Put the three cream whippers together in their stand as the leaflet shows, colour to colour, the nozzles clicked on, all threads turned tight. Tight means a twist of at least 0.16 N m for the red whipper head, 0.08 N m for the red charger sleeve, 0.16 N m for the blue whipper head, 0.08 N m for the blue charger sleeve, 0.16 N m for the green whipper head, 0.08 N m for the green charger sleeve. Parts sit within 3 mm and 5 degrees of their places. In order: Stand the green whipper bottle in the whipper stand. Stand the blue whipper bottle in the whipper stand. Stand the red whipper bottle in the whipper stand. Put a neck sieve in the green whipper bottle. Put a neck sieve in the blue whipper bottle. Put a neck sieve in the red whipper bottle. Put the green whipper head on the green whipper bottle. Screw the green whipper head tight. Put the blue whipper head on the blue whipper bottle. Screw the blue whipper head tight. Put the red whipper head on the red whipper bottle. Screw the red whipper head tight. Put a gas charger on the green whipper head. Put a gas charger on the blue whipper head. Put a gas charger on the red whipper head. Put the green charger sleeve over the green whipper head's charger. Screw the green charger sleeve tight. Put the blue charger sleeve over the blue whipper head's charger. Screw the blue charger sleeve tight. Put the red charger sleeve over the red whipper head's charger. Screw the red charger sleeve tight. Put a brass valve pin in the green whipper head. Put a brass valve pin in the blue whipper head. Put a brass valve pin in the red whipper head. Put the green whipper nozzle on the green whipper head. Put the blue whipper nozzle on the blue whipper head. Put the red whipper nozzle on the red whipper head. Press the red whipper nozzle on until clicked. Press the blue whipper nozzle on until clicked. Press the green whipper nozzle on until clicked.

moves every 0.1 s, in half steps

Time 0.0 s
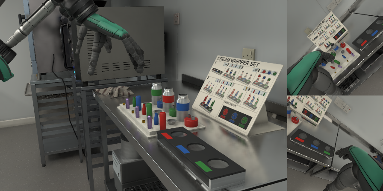C514 R479524424500600501598499517096t515488623i521606624m504606625r487607622l472604602e447483333 L450522518500600500401500483096t515512623i521394624m504394625r487393622l472396602e358521521

hold
R498494499e507504500 L498492499e498494499
R498478499e517504500 L497478500e497480500
R497458500e520494502 L497460500e499466502
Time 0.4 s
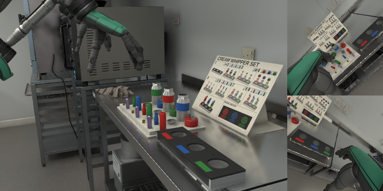C514 R479521424500600501598499517096t515488623i521606624m504606625r487607622l472604602e449483333 L450519518500600500401500483096t515512623i521394624m504394625r487393622l472396602e358520521

R498446499e516482505 L498446499e506460505
R498442499e512478504 L498440499e520466507
R498448499e509478504 L500446500500500500500e524474508
R502456501e506476505 L503456500e520476507
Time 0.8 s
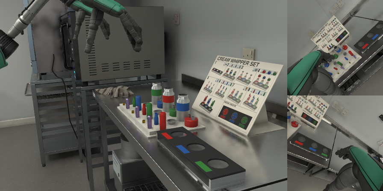C514 R479510424501600501598499517096t515488623i521606624m504606625r487607622l472604602e451479334 L450507518500600500401500483096t515512623i521394624m504394625r487393622l472396602e361513523

R503464502e508478503 L504462501e510470503
R504474501e510480503 L504472501e484448495
Re510496503 L503488500e481460496
Le490482497
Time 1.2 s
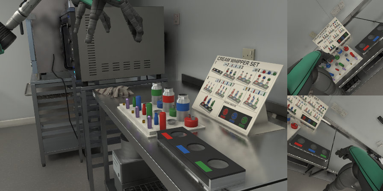C514 R479506424500600501598499517096t515488623i521606624m504606625r487607622l472604602e453475335 L450503518500600500401500483096t515512623i521394624m504394625r487393622l472396602e360505523

hold
hold
hold
hold
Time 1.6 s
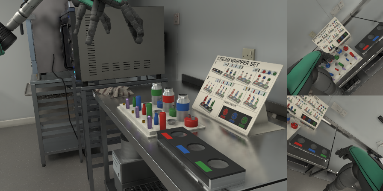C514 R480506424500600501598500517096t515488623i521606624m504606625r487607622l472604602e453476335 L451503518500600500401500483096t515512623i521394624m504394625r487393622l472396602e360506523

B503502498
B509507494
B518515489
B527522484
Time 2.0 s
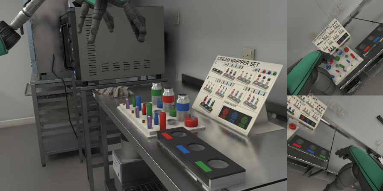C514 R483505425501600501599499515096t515488623i521606624m504606625r487607622l472604602e455476337 L456502520500600500401500485096t515512623i521394624m504394625r487393622l472396602e364506526

B535527480
B539530477
B539531477
B536529478
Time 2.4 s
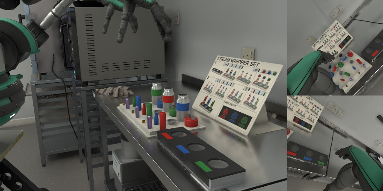C514 R500506435500600501600500509096t515488623i521606624m504606625r487607622l472604602e464476346 L478504531500600499400499491096t515512623i521394624m504394625r487393622l472396602e385506540

B532525481
B524519485
B515512491
hold
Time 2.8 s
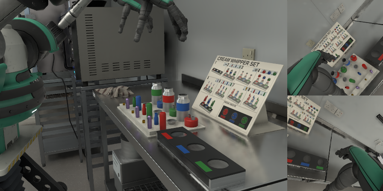C514 R509506439500600501600500506096t515488623i521606624m504606625r487607622l472604602e471476352 L491504536499600499400499495096t515512623i521394624m504394625r487393622l472396602e400506550

hold
hold
hold
hold
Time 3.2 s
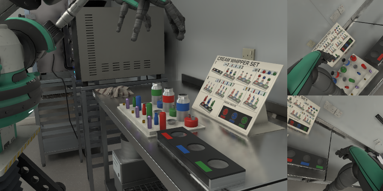C514 R507505437501600501600499506096t515488623i521606624m504606625r487607622l472604602e471476352 L489503534500600500400500495096t515512623i521394624m504394625r487393622l472396602e400506550

hold
hold
Lr500504501
Li501500500m501500500r500524499l501512505
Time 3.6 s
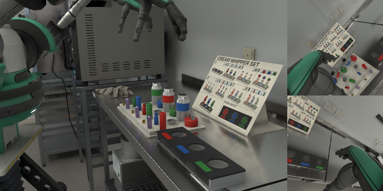C514 R508506438500600501600500506096t515488623i521606624m504606625r487607622l472604602e471476352 L490503535500600500400500495096t515512623i521394624m504394625r487396622l472396602e401506550

Li502500500m502500500r501558481l505543504
Lr502560455l507563481
Li502500500r502539451l505551456
Lr502512466l503524457
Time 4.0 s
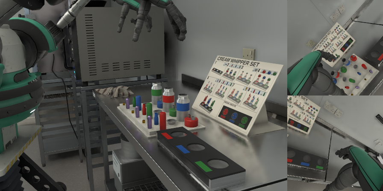C514 R507506438500600501600499506096t515488623i521606624m504606625r487607622l472604602e471476352 L490503535500600500400500495096t515512623i523395624m506394625r489460577l478462576e400506550

Lr501501488
Ll500499491
R498498492 L502502505500498500500t500497501i500507501m500504500r500499495l500499496
R495500468500502500500 L508518527500494500500t500491501i500512501m500509500
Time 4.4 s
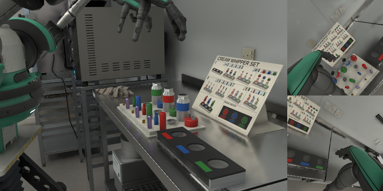C514 R507506437501600501600499506096t515488623i521606624m504606625r487607622l472604602e471476352 L490504535500600500400500494096t515511623i524399625m506396625r490460568l478461560e400505550

R492500441 L515534552500488500500t500489501i500514501m500512500
R487500413500504500500 L521548573500482500500t500488500i500512500m500512500
R485498395500506500500 L526558585500478500500t500489500i500510500m500512500
R484498388499506502500 L528564593501478498500t500489500i500504500m500511500
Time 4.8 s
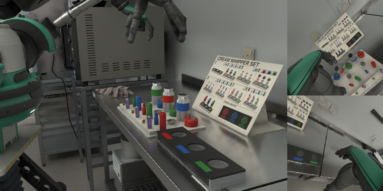C514 R505506419501600501600499502096t515488623i521606624m504606625r487607622l472604602e467479338 L494514551499600499402499481068t515496624i524414626m506411625r490459566l478461560e395502549

R484500388499506502500 L529564596501476498500t500493500i500504500m500505500
R483500390499506502500 L530564599501476498500t500497500i500501500m501500500
R483500390499506502500 L529564596500476500500t500487499i499508499m500505499r500500499l501499498
R484500388499506502500 L529564596502476501500t500499500i500500499m500501500r500501500l501500500
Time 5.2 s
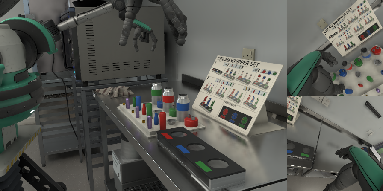C514 R502506397501600501600499498096t515488623i521606624m504606625r487607622l472604602e458485320 L500527570500600499406499466053t515486624i523419625m506417625r490459565l479461559e397503549

R484500388e433534424 L529564596502476501500i500499500m500502500
R484500388497506501500 L531566597503478499500r500500501l500500501
R483498390497506501500 L531564597501478498500
R483500390499506502500 L529566596501476498500
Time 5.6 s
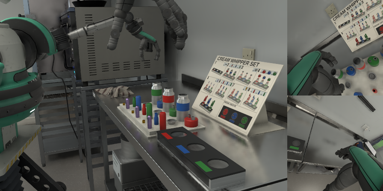C514 R499506374501600501600499494096t515488623i521606624m504606625r487607622l472604602e444493305 L506540590500600499412499452058t515490624i524416625m506417625r490460566l479461560e406511550

R483500390499506502500 L529566596501474498500
R484500388 L530570594503474499500
R484498388500506500500 L530572590502474501500
R486500389500506500500 L528578582502478501500
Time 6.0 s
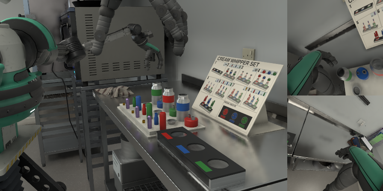C514 R496506352501600501600499490096t515488623i521606624m504606625r487607622l472604602e429502297 L511554608499600499422499437058t515490624i524416625m506417625r490460566l479461560e422522547

R485500391499506502500 L523578565500484500500
R484500393499506502500 L516570541503492499500
R485498400 L510552519
R487500420498504499500 L503528506
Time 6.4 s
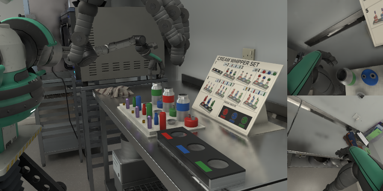C514 R493506331500600501599500487096t515488623i521606624m504606625r487607622l472604602e416510293 L514566616499600500425500434058t515490624i524416625m506417625r490460566l479461560e434524542

R492500445
R497500473
hold
hold
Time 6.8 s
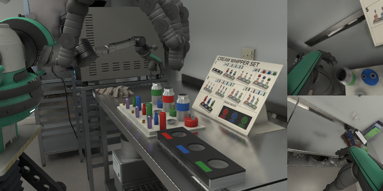C514 R492506326500600500599500486096t515488623i521606624m504606625r487607622l472604602e413512293 L514567616500600501425500433058t515490624i524416625m506417625r490460566l479461560e435525542

R499498502
hold
hold
hold
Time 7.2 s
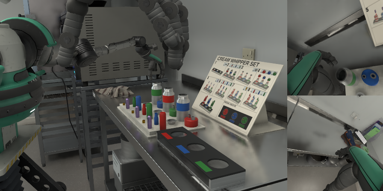C514 R492506326500600500599500486096t515488623i521606624m504606625r487607622l472604602e413512293 L514567616500600501425500433058t515490624i524416625m506417625r490460566l479461560e435525542

R500498500 L498498499
hold
L500498500
R498500499 L500498500
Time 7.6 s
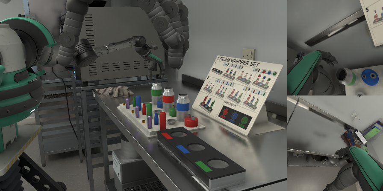C514 R492505326500600500599500486096t515488623i521606624m504606625r487607622l472604602e413512293 L514567616500600500425500433058t515490624i524416625m506417625r490460566l479461560e434525543

hold
hold
L501512503
L503530504
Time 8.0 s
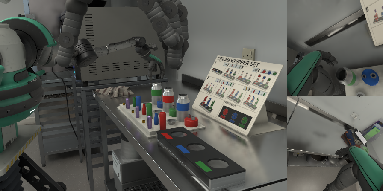C514 R492506326500600500599500486096t515488623i521606624m504606625r487607622l472604602e413512293 L513568616500600501425500433058t515490624i524416625m506417625r490460566l479461560e434525542

L503540504
L502540501
L499528502
hold
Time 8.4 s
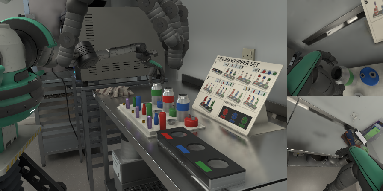C514 R492506326500600500599500486096t515488623i521606624m504606625r487607622l472604602e413512293 L514575617500600500425500433058t515490624i524416625m506417625r490460566l479461560e436527541

hold
hold
Lt500495500i500504500m500504500
Lt500494500i500505500m500505500
L500500500i500505500m500505500
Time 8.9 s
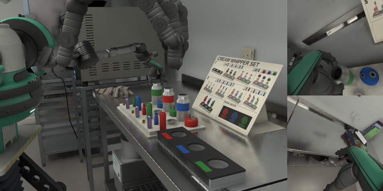C514 R492506326500600500599500486096t515488623i521606624m504606625r487607622l472604602e413512293 L514575617500600501425500433052t515487624i524419625m506420625r490460566l479461560e436527541

Lt500496500i500505500m500505500
Lt500496500i500505500m500505500
Li500505500m500505500
Lt500496500i500505500m500505500
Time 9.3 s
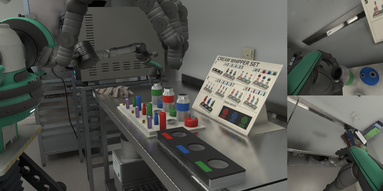C514 R492506326500600500599500486096t515488623i521606624m504606625r487607622l472604602e413512293 L514575617500600501425500433042t515482624i524425625m506426625r490460566l479461560e436527541

Lt500496500i500505500m500505500
Lt500495499i500503499m500502499
L500496500t501481496i499509498m500508497r500500497l500500498
L500472500t503467490i498515496m499514495
L501442498t503464488i498518496m499516494r500500497l501500497
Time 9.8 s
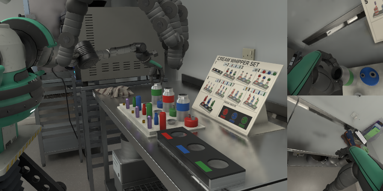C514 R492506326500600500599500486096t515488623i521606624m504606625r487607622l472604602e413512293 L514574617500600500425500433037t515479624i524427625m506428625r490460564l479461558e436526541

L500408496t504464488i498520495m499518494r500500497l501499497
L500390488r500500497
L502384471m500518494r500500497l500500498
L508394452500502500500t504464487r500500497l500500498
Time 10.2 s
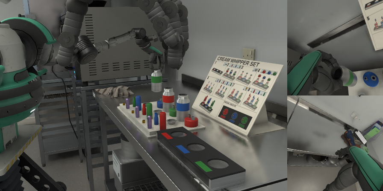C514 R492505326500600500599500486096t515488623i521606624m504606625r487607622l472604602e413512293 L514554614500600501425500433036t515479624i524428625m505429625r490460561l479460555e434521543

L513416427499508502500
L518440407499512502500r500499497l500499498e464500515
L519466392499514502500e455502516
L520484385500514500500l500499498e458506513
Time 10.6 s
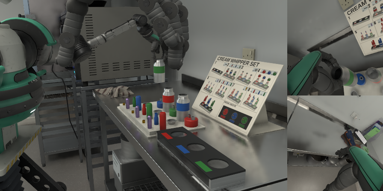C514 R492506326500600500599500486096t515488623i521606624m504606625r487607622l472604602e413512293 L518541597499600501421500438036t515479624i524428625m506429625r490459558l478459553e427521546

L521494381498514499500r500499498l500499498e467506509
L521500381498514499500
R500500500 L522502382497512501500
L522504382497512501500r499498499
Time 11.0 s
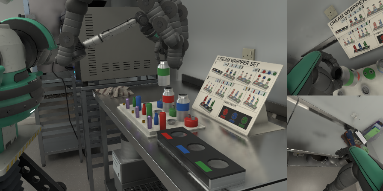C514 R492505326500600500599500486096t515488623i521606624m504606625r487607622l472604602e413512293 L522541574500600501416500446036t515479624i524428625m506429625r490458556l478458551e422522547

L522502382497512501500
L522502382497514501500
L521500384500514500500
L521500384500512500500
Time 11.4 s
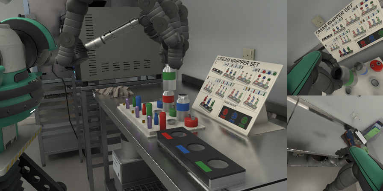C514 R492505326500600500599500486096t515488623i521606624m504606625r487607622l472604602e413512293 L526542550499600500411500454036t515479624i524428625m506429625r490457556l478458551e426524546

L521500384500512500500
L523500385497512501500e543514480
L523500385499512502500
L521498384500512500500
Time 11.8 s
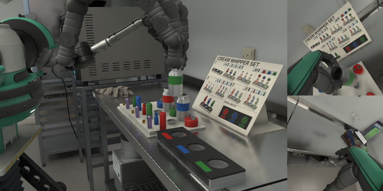C514 R492505326500600500599500486096t515488623i521606624m504606625r487607622l472604602e413512293 L530542527499600500408499461036t515479624i524428625m506429625r490457556l478458551e434528542

L520500383500514500500
L520500385498514499500
L522500386498512499500
L521500384500512500500
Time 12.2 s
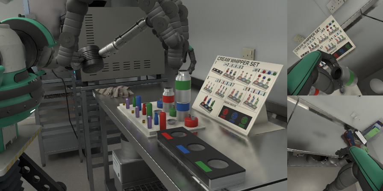C514 R492505326500600500599500486096t515488623i521606624m504606625r487607622l472604602e413512293 L535542504500600500405500469036t515479624i524428625m506429625r490457556l478458551e445531535

L521500384500512500500
L521500384500512500500e556502449
L520500385500512500500e553498445
L520500385500512500500e552498440
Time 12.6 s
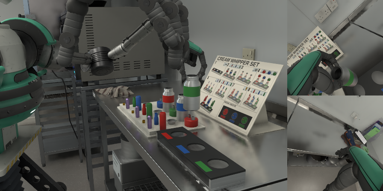C514 R492506326500600500599500486096t515488623i521606624m504606625r487607622l472604602e413512293 L539543480499600501403499477036t515479624i524428625m506429625r490457556l478458551e457532524

L521498384498512499500e550498434
L521502384498512499500
L521502384500514500500
L520504385500514500500
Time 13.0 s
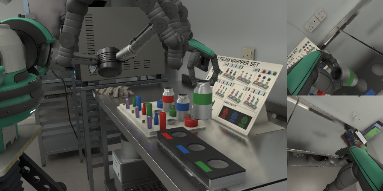C514 R492506326500600500599500486096t515488623i521606624m504606625r487607622l472604602e413512293 L543543457499600501401499486036t515479624i524428625m506429625r490457556l478458551e467531510

L518516389498514499500
L518528398498514499500
L513542418498510499500
L512550438501506498500
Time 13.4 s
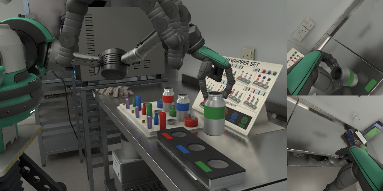C514 R492506326500600500599500486096t515488623i521606624m504606625r487607622l472604602e413512293 L547548436499600500400499495036t515479624i524428625m506429625r490457556l478458551e472532496

L506562460
L505566475e496522491
L501562489
L499550497
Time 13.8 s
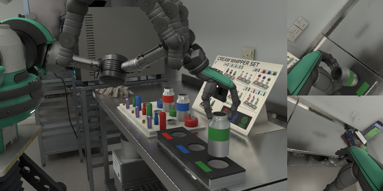C514 R492506326500600500599500486096t515488623i521606624m504606625r487607622l472604602e413512293 L548561430500600501400500496036t515479624i524428625m506429625r490457556l478458551e471536493

L498528499
hold
hold
hold
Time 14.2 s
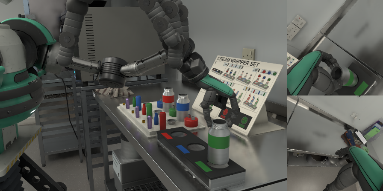C514 R492505326500600500599500486096t515488623i521606624m504606625r487607622l472604602e413512293 L548565430500600501400500496036t515479624i524428625m506429625r490457556l478458551e471538493

L499500502
L499504502498500499500
L498510503
L499510502
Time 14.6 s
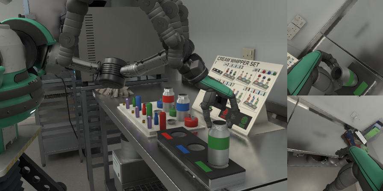C514 R492506326500600500599500486096t515488623i521606624m504606625r487607622l472604602e413512293 L548566430500600500400500496036t515479624i524428625m506429625r490457556l478458551e470539494

L499510502
L500510500
L500512500
L500510500
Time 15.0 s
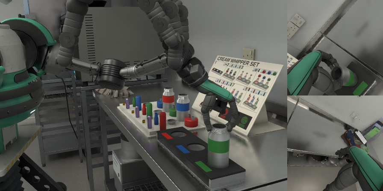C514 R492506326500600500599500486096t515488623i521606624m504606625r487607622l472604602e413512293 L548569430500600500400500496036t515479624i524428625m506429625r490457556l478458551e470540494

L498510499
L497510501
L499510502
L500510500
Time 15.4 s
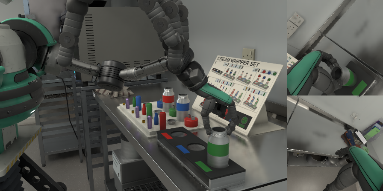C514 R492506326500600500599500486096t515488623i521606624m504606625r487607622l472604602e413512293 L548571430500600500400500496036t515479624i524428625m506429625r490457556l478458551e469541494

L500510500
L498512499
L500510500
L500510500
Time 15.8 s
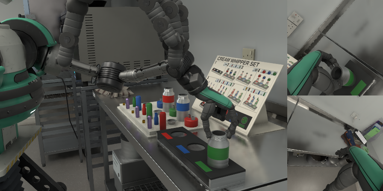C514 R492506326500600500599500486096t515488623i521606624m504606625r487607622l472604602e413512293 L548574430500600500400500496036t515479624i524428625m506429625r490457556l478458551e469543494

L500508500
L499510502
hold
hold
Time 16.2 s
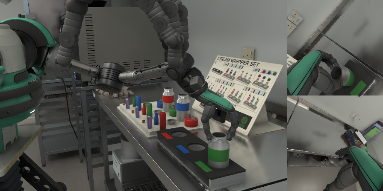C514 R492505326500600500599500486096t515488623i521606624m504606625r487607622l472604602e413512293 L548575430500600500400500496036t515479624i524428625m506429625r490457556l478458551e469543494

L498498499
hold
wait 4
L498500499t502481496i498510498m500509498
Lt501500500i500501500m500501500
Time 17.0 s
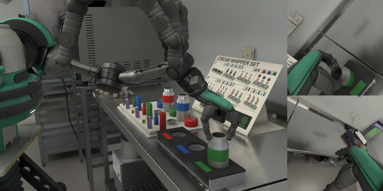C514 R492505326500600500599500486096t515488623i521606624m504606625r487607622l472604602e413512293 L548575430500600500400500496036t515479624i524427625m506429625r490457556l478458551e469543494

Lt500501500i500499500m500499500
Lt500501500i500498500m500498500
Lt500501500i500498500m500498500
L500496500t500502500i500498500m500498500
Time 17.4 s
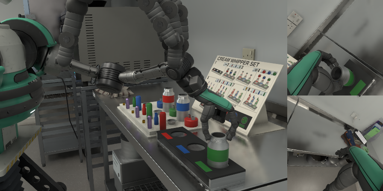C514 R492506326500600500599500486096t515488623i521606624m504606625r487607622l472604602e413512293 L548575430500600500400500496041t515482624i524425626m506426626r490457556l478458551e469543494

L500474504t500508500i500492500m500492500r500502504l500501503
L500448512t500509500i500491500m500489500
L497432542500498500500t500506500i500494500m501492500r500502507l501502506
L494434572500496500500r500500504l500501503
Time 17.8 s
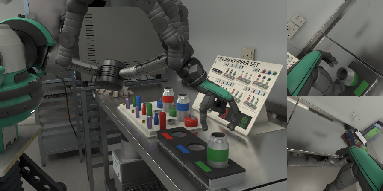C514 R492506326500600500599500486096t515488623i521606624m504606625r487607622l472604602e413512293 L547567433500600500400500496058t515490625i524417626m506417626r490459560l478460554e469540496

L493452599500494500500r500500504l500500503
L492470610500492500500r500500502l500500502
L490486616502492501500r500500502e464494576
L490494616502494501500r500500502
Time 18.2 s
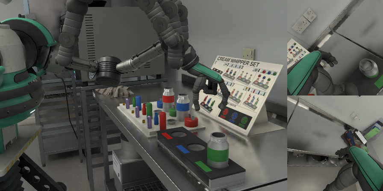C514 R492505326500600500599500486096t515488623i521606624m504606625r487607622l472604602e413512293 L546560454500600500400500491059t515490625i524417626m507416626r490459564l478460558e464539510

L490496616500494500500l501500501
L490498616499494502500r500501501
L492498617500492500500r500501501
L492498617502492501500l500501501
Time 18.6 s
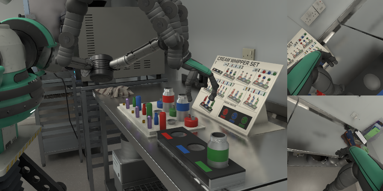C514 R492506326500600500599500486096t515488623i521606624m504606625r487607622l472604602e413512293 L544559477500600500401500486059t515490625i524417626m507416626r490460566l479460559e455538523

L490498616500494500500e452486553
L490498616500494500500e454482550
L490498616500494500500e454482545
L493498615500492500500
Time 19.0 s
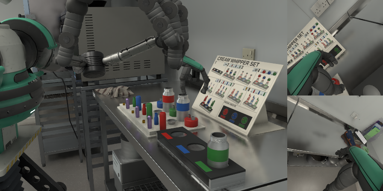C514 R492506326500600500599500486096t515488623i521606624m504606625r487607622l472604602e413512293 L542559501500600500402500482059t515490625i524417626m507416626r490460566l478461560e445536533

L493496615500492500500
L490498616502492501500
L490500616502494501500
L491504614500494500500
